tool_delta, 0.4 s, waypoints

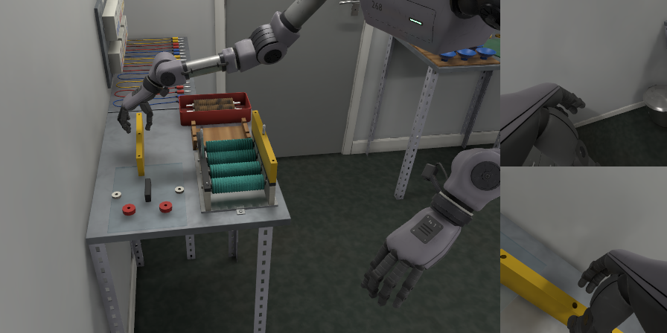R -342 752 1259, 0 100 -3, -98 0 -20, 44, tips 15 17 124, 23 76 125, 5 76 125, -13 77 121, -34 77 109. L 269 601 529, 0 100 0, 88 0 47, 96, tips 15 12 123, 26 -105 124, 5 -106 125, -16 -106 122, -40 -102 103. Base. Camera 836, 1 58 81, 100 -2 0

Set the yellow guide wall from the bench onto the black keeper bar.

R499500539500500500488t500506500i500493500m500492500r500493500l502492500 B500500500
